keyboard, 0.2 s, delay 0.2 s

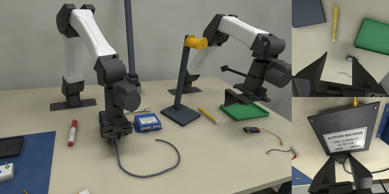R -83 447 520, 5 98 -19, 94 2 34, 39. L 379 353 662, -3 100 5, 93 1 36, 75. Camera 464, 3 47 88, 100 -7 0

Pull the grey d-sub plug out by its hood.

R> x10
